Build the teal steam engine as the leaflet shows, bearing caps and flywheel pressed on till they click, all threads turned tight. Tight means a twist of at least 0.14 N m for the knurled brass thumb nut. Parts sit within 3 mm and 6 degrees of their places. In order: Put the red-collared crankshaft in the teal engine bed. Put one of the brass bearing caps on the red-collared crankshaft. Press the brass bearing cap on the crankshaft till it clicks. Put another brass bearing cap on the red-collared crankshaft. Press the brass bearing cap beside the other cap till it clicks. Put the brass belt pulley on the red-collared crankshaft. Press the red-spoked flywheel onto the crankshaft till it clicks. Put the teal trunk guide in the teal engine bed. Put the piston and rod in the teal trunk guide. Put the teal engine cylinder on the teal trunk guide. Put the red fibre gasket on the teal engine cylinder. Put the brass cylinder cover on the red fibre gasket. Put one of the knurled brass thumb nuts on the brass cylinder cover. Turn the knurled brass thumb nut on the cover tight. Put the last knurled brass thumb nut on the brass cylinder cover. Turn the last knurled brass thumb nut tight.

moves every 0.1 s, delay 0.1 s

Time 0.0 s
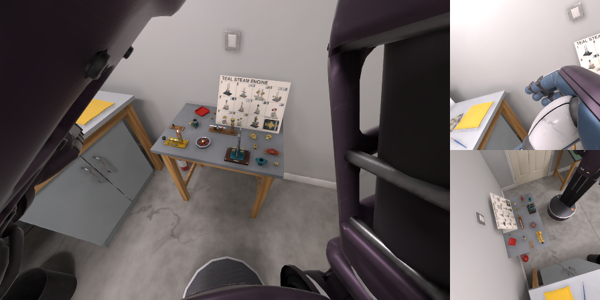C548 R433532283414538534536498593080t513490603i518589604m503590605r489590602l476588586e514485270

hold
B502501500
B508505501
B516510503
B524516504
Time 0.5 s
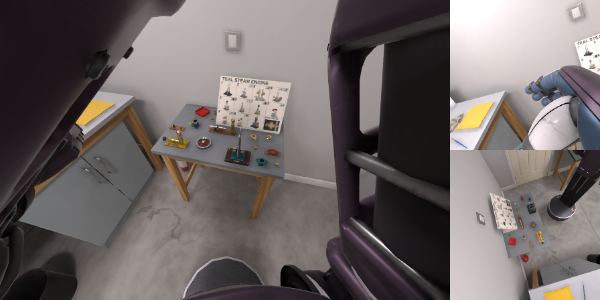C548 R433532283414538534536498593080t513490603i518589604m503590605r489590602l476588586e514485271

B532521506
B538526507
B544529508
B550533508
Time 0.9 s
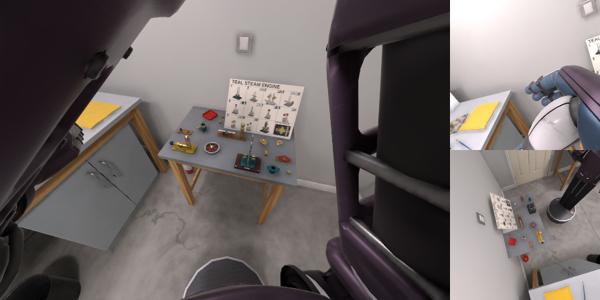C548 R433532283414538534536498593080t513490603i518589604m503590605r489590602l476588586e515485269

B555536509
B558538510
R497501502 B560540511
B560540511
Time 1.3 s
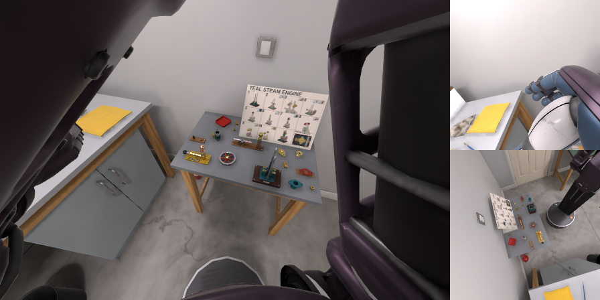C548 R433532283414538534536498593080t513490603i518589604m503590605r489590602l476588586e516485268

B561541511
B560540510
B558538510
B555536510
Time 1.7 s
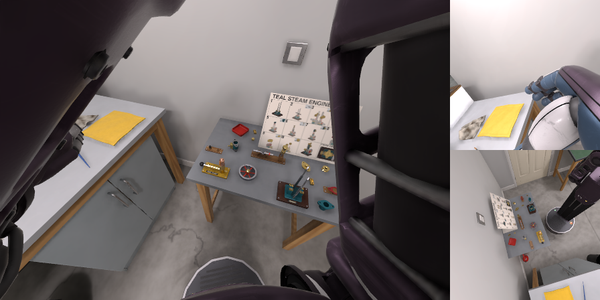C548 R433532283414538534536498593080t513490603i518589604m503590605r489590602l476588586e517485267

B551533509
B545529507
B538525506
B531521506
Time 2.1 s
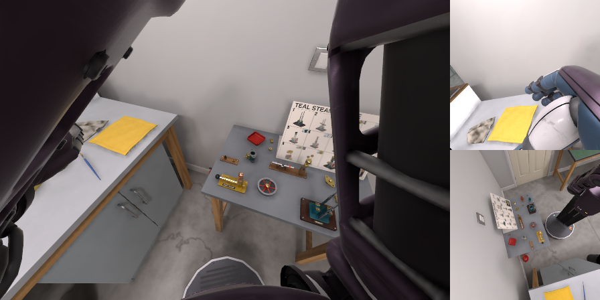C548 R433532283414538534536499593080t513490603i518589604m503590605r489590602l476588586e516485268

B524516505
B516511503
B508505501
hold
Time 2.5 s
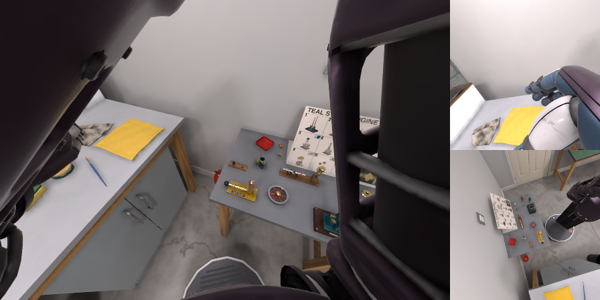C548 R433532283414538534536498593080t513490603i518589604m503590605r489590602l476588586e515485269

hold
hold
hold
hold
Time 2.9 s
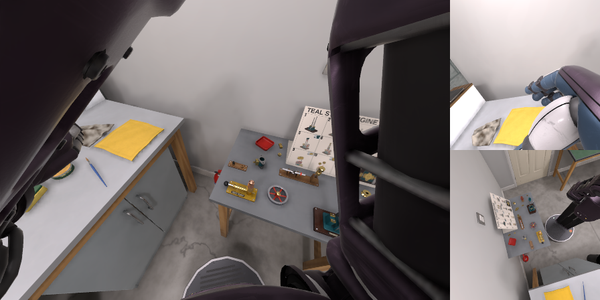C548 R433532283414538534536498593080t513490603i518589604m503590605r489590602l476588586e514485271

hold
Ri499500500m500492500r500497501
Ri497500500m500471494r500480499l501490505
Ri496500500m501453476r501451484l504464503
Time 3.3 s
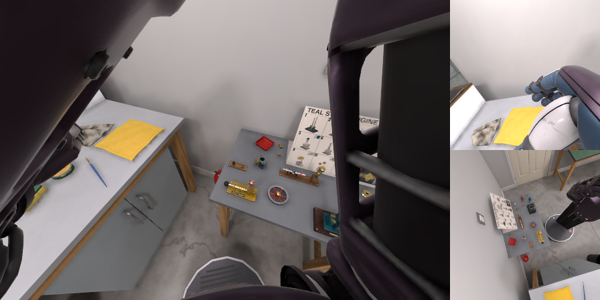C548 R433532283414538534536498593080t513490603i517589604m503585605r489588603l476588586e514485270

Ri496500500m502458464r502449462l506447484
Rm502477467r502467458l505457462
Rl502481463
Rm500498493l501498480
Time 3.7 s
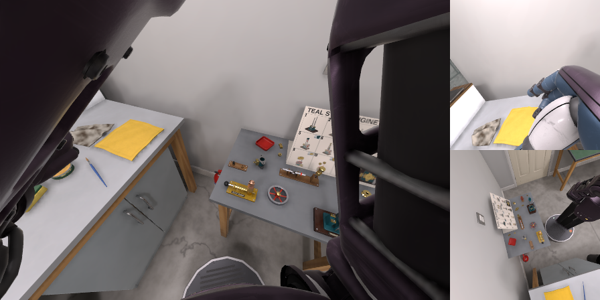C548 R433532283414538534536498593060t513490603i513588604m505537569r491533564l482532563e514485270

Rm500499495l500501493
Rm500500497r500500498l500501497
R499501500499500500500
R499502499498499500500r500500498
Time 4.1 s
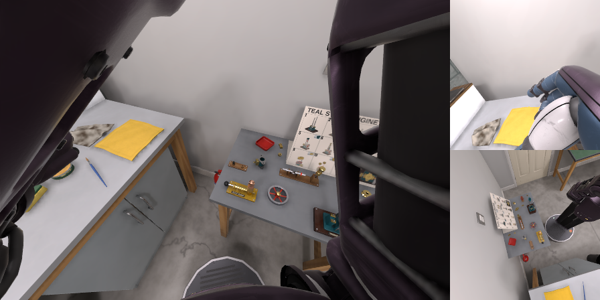C548 R433532283414538534536498593060t513489603i513588604m505536563r492533558l482533551e514485270

R499503498496499501500
R499505497493499501500
R499507497490498501500r500501499
R499508496488497502500
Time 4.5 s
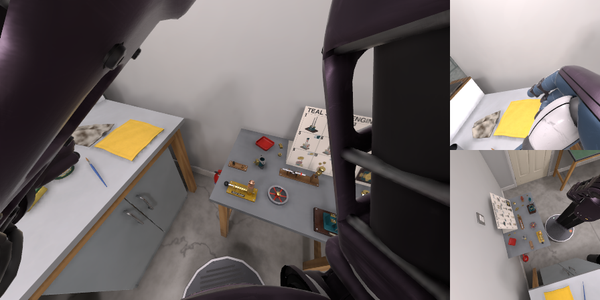C548 R433534282413540530535506594060t513489603i513588604m505537563r492533557l482533550e514485272

R499508495486497502500
R499509493484497502500e505510521
R498509492482496503500e505513525
R499510491480496504500e507515527
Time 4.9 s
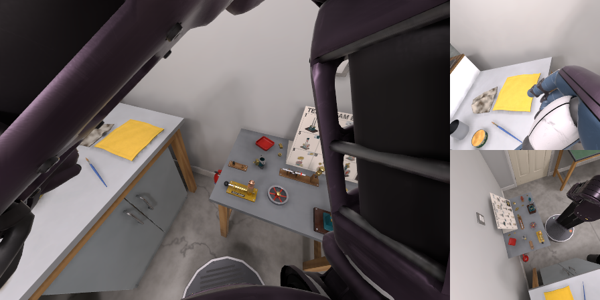C548 R433537279411542518530526592060t513489603i513588604m505537563r492534556l482533550e516488279

R499508490478496504500e508517527
R500507488475495504500e509520529
R500505488473495505500e510523531
R501504488471495506500e511527532
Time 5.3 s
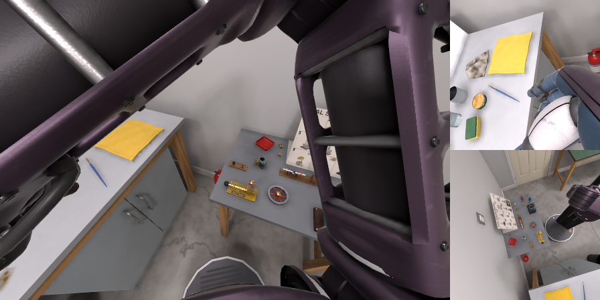C548 R432540274408539499523556580060t513489603i513588604m505537563r492534556l482533550e519495290

R502501488470496507500e512530532
R503497489468496508500e513534531
R504494490467496508500e515538531
R505491493465496509500e516542529
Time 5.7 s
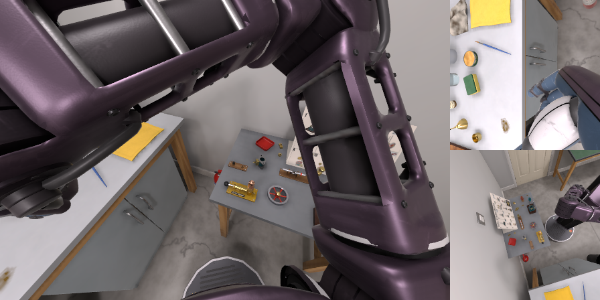C548 R433540269405524480511586549060t513489603i513588604m505537563r492534556l482533550e524507302

R507487496464497510500e517546527
R509484501462497511500e519551525
R511483507461498511500e521555522
R513481513460499512500e521557517
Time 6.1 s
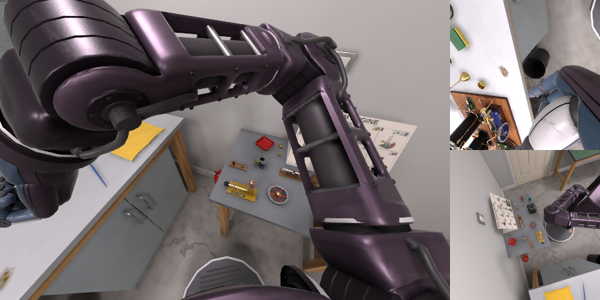C548 R437533268405497470497600500060t513489603i513588604m505537563r492534556l482533550e530525313

R515481519460501512500e523560513
R518482526459502513500
R521485534458503513500
R525488541458504514500
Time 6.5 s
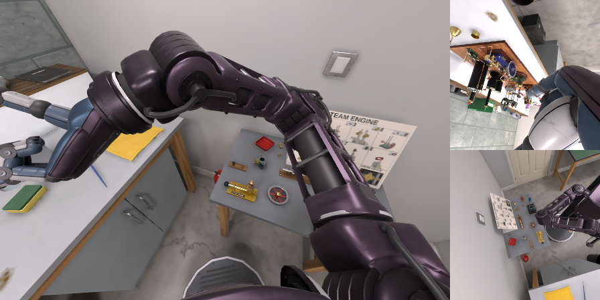C548 R444525277407466483480582446060t513489603i513588604m505537563r492534556l482533550e540549319

R529493547457506514500
R533500553457507515500
R536508557458509514500
R540517560458511514500
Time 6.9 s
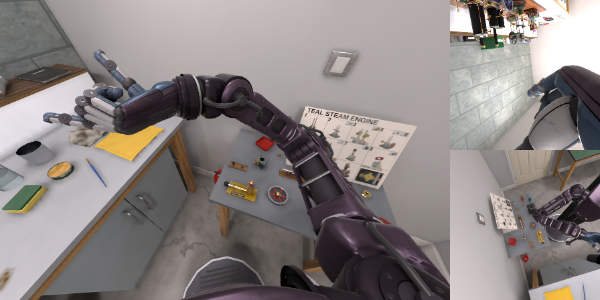C548 R456522299416449517462532413060t513489603i513588604m505537563r492534556l482533550e552573315

R544526560458512513500
R548535559459513513500
R551542556460515512500
R555551552461517511500
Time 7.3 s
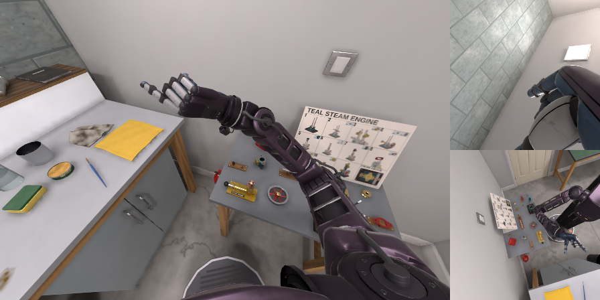C548 R476534325431458559447473420060t513489603i513588604m505537563r492534556l482533550e566594300

R559557545462518510500
R562562538463518509500
R564567531464519508500
R564568522466520507500
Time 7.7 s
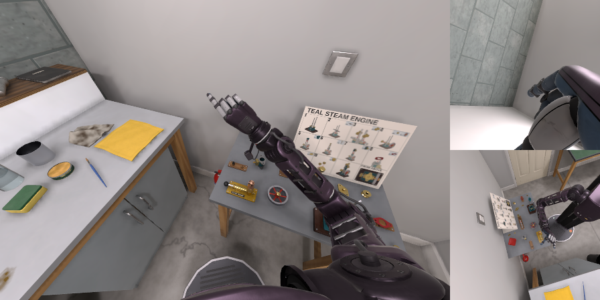C548 R501559344453490588439432460060t513489603i513588604m505537563r492534556l482533550e580605279

R566573516467523505500
R568585513469530502500e518504448
R574601509471538495500e502513447
R578595507477541481500e493515456
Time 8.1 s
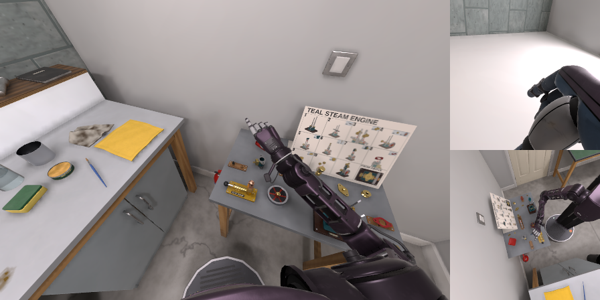C548 R530592351486530594439422516060t513489603i513588604m505537563r492534556l482533550e591607257

R574565509487536468500e492510476
R567537512491528462500e494505494
R569528510487523467500e499501500
R569527504481518482500e506495499
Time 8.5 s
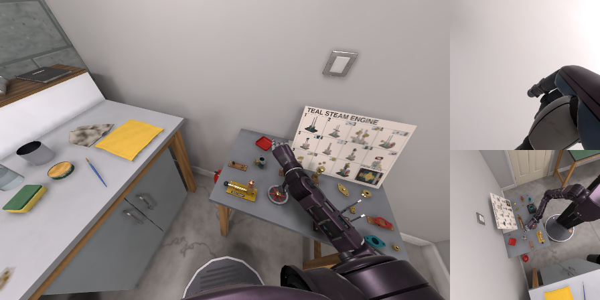C548 R562617354544540580432456559060t513489603i513587604m505537563r492534556l482533550e589611246

R563526497478513496500e511491498
R555521492479510504500e512488498
R546516489481507506500e512488497
R540512488483505508500e512488498
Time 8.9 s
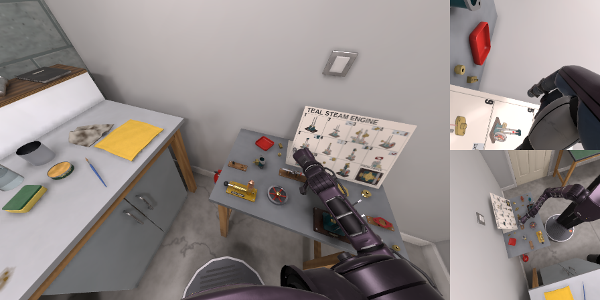C548 R588628352558558557442480579060t513489603i513587604m505537563r492534556l482533550e592608244

R534508488485504509500e512488498
R529504488487502510500e511488499
R524500488488500511500e510488498
R520496489490499512500e510487499
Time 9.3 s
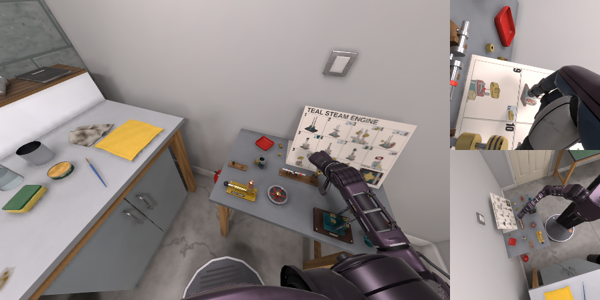C548 R601632346551575542446490584060t513489603i513587604m505537563r492534556l482533550e597603243

R519496491492501515500e512485501
R523500492491507521500e514480504
R529502493490515526500e517474507
R532500491489520527500e518470507
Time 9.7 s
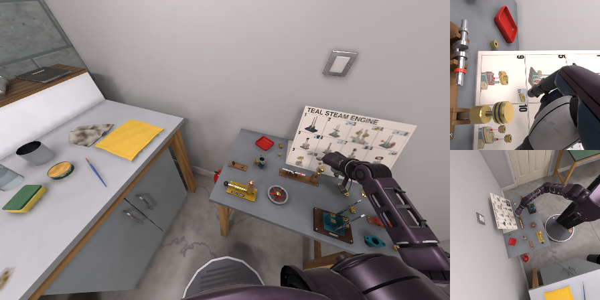C548 R610632342532590529454488588060t513489603i513587604m505537563r492534556l482533550e602597243

R529497482487517521500e517470502
R522494474486509514500e515471497
R514492471486502509500e513472495
R508491474487499507500e510476497
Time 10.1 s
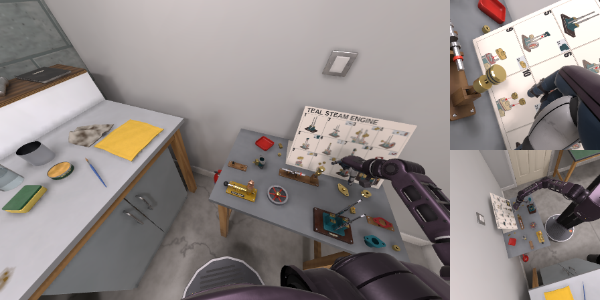C548 R620631333510599507474495596060t513489603i513587604m505537563r492534556l482533550e608585244

R504490478488498507500e508478499
R501490482489498507500e507480501
R498489486491497506500e506481502
R497489488492497505500e505483503
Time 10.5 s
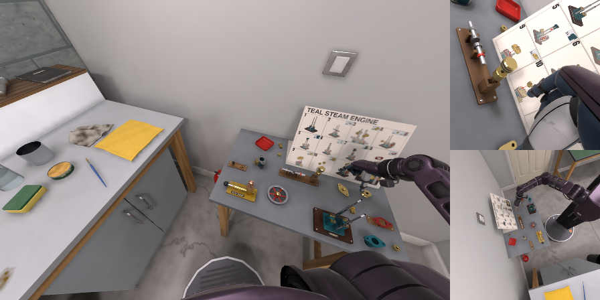C548 R622627324500600492472508596060t513489603i513587604m505537563r492534556l482533550e612576243

R495489490493497505500e504484504
R495490492494497505500e503487505
R495492494495498504500e503489506
R495493495496498504500e502491504
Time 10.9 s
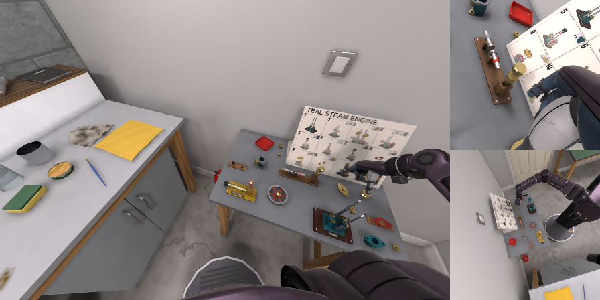C548 R620623320494598483467514593060t513489603i513587604m505537563r492534556l482533550e614570244

R495494496496498503500e501493503
R496495498497498502500e501494505
R497496499498499502500
R498498499
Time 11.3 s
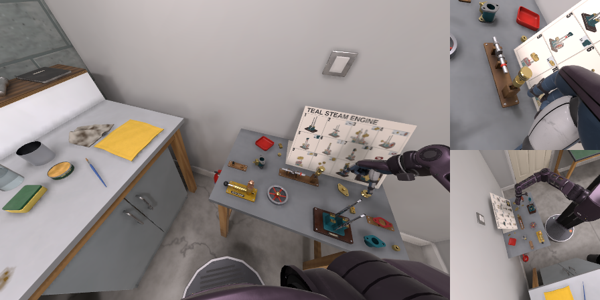C548 R619621319490597478464517592060t513489603i513587604m505537563r492534556l482533550e614567245

hold
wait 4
R498499500
hold
hold
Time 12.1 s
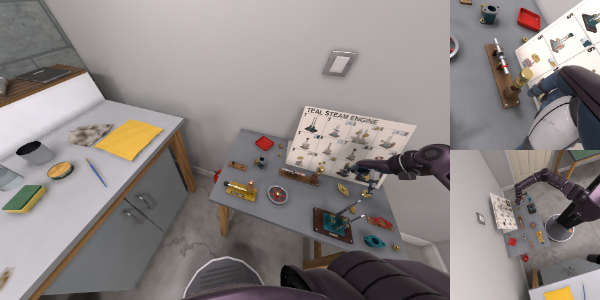C548 R618620319490597478464517592060t513489603i513587604m505537563r492534556l482533550e614566245

hold
R493501500499504498500t500509501i500490501
R487502501497508497500t500512501i500488501e499506496
R481502503496513496500t500514501i500487501e499506496
R477502506497516495500t500512500i500490500e499505497
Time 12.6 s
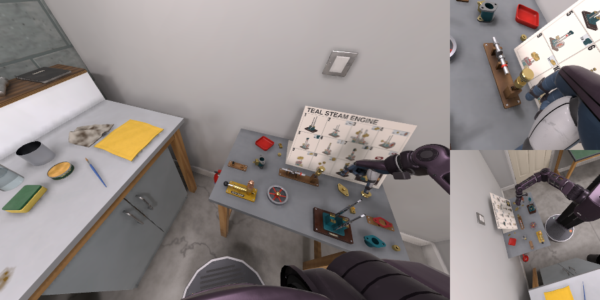C548 R616621319490597477469519593048t513497604i513579606m505537563r492534556l482533550e614567244

R475499508500518494500t500512500i500489500e499505496
R475496510503519495500t500512500i500490500e499505495
R475493511506518497500t500501500i500500499e499505496
R476490512509517498500t501513498i501488498m500500499r500500498l500500499
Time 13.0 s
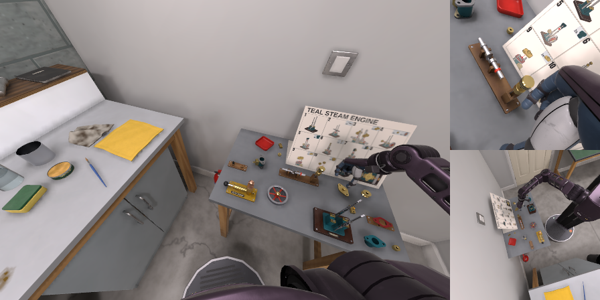C548 R607621322492597478493522597027t513511605i513566606m505537563r492534556l482533550e614569242

R476487512511517499500t500501500i500496500m500500499r500500499l501500500
R477485512512516500500t500503500m500499500
R477483512513515502500t500510498i501490498m500500499l501500500
R477481512514513503500t502527491i503474490m500500498r500500498l500500498
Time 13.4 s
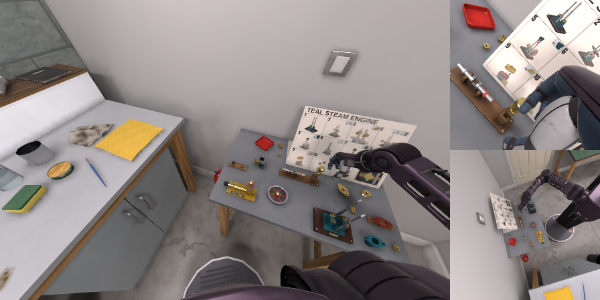C548 R598616327490599494517508598019t513517604i513560605m505536562r492534555l482533550e613571241

R477484512515512504500t499500500i499502500m500500501r500500501l500499500
R478491514515511504500t499491502r500500501l500500501
R483513518510508503500t499485504
R489536522i500506501e501495521
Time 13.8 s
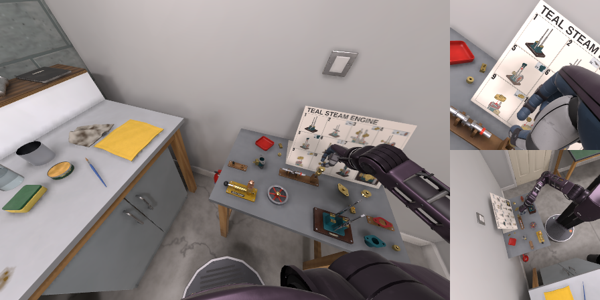C548 R589610333487598516534489593008t513525603i513554604m505536562r492533555l482533550e612575241

R494550524501501501500e500494528
R497552523e495508526
R497553522
R496552522
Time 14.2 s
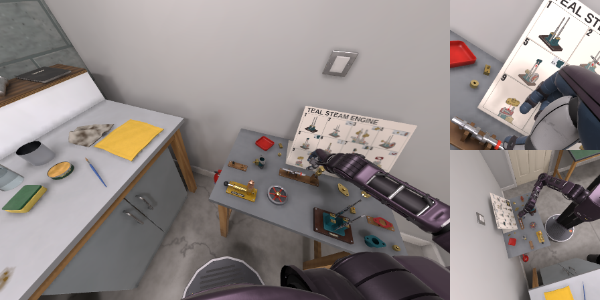C548 R586627342486597520537487592017t513518604i513560605m505536563r492534556l482533550e612575251

R495544518
R496533514
R498519507
R499508502
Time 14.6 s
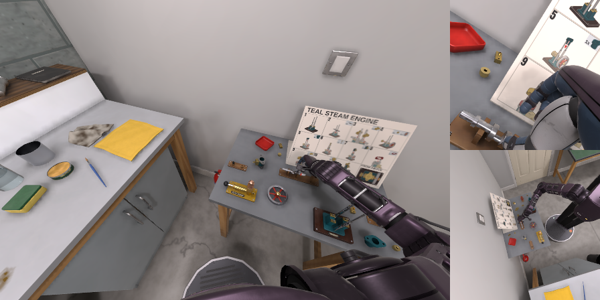C548 R585644350485597520537487592018t513518604i513560605m505536563r492534556l482533550e604590257

hold
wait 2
R499499500
R499500500
R501505498
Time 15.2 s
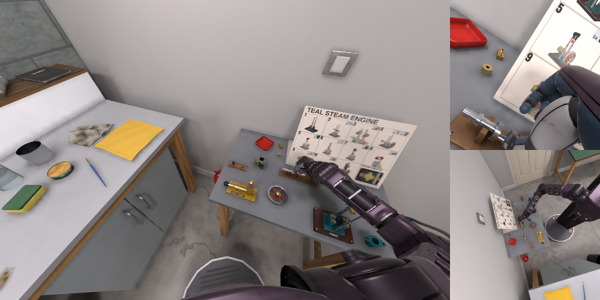C548 R585647350485597520537487592018t513518604i513560605m505536563r492534556l482533550e603592257

R502512497501499499500
R502515497
R500514498
R499509499
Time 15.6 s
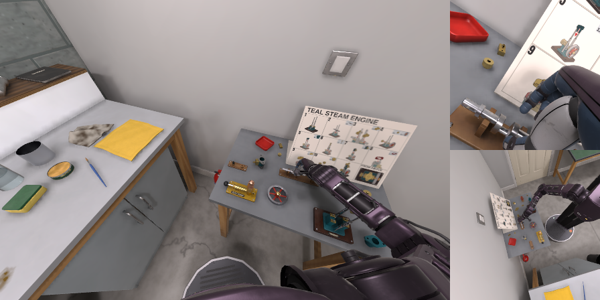C548 R585650350486597521536486592018t513518604i513560605m505536563r492534556l482533550e602594256

hold
hold
Rt500506500i500496500
hold
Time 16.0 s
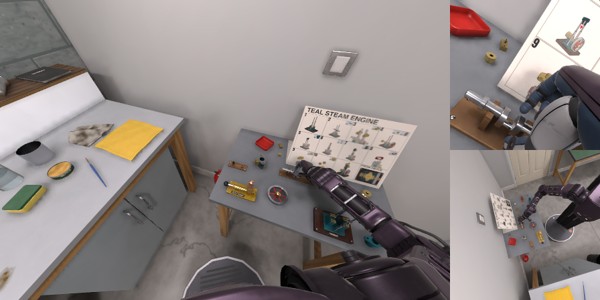C548 R585653350486597521536485592017t513518604i513560605m505536563r492534556l482533550e601595256

Ri500496500
Rt500504500i500496500
Rt500504500i500496500
Ri500496500
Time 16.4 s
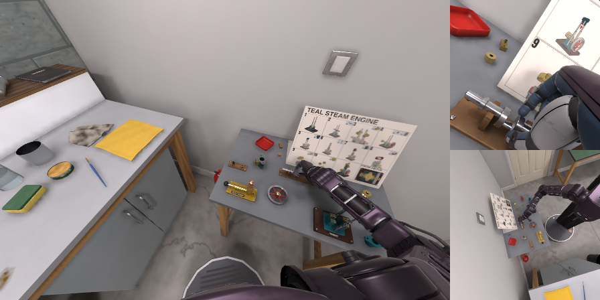C548 R585653350486597521536485592009t513524604i513555605m505536563r492534556l482533550e601595256

Rt500504500i500495500
Rt500505499i500495499m500500499
Rt502517494i503484494m500500498r500500498l500500498
R499500500t503527487i505474487m500500497
R499498500t504530485i506471485m500500497r500500497
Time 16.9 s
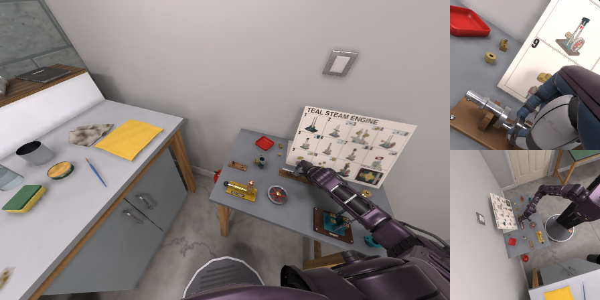C548 R586653350486597521536486592004t513527604i514552605m505536562r492534555l482533549e601595256

R499491500t503531485i505471484m500500497l501500498
R499483500m500500497r500500498
R499478500t504530485r500500498l501500498
R499478500m500500497r500500498l500500498
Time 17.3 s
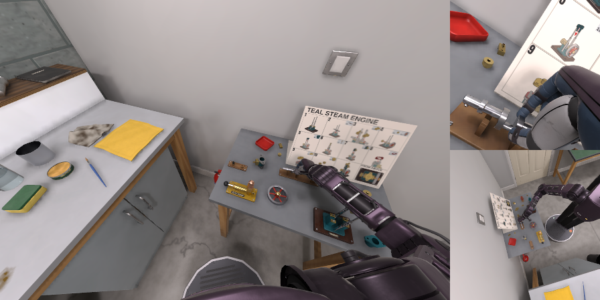C548 R585649350486597521536485592003t511528604i513551605m505536558r492534552l483533547e602593256

R499485500
Rm500500497r500500498l500500498
hold
hold
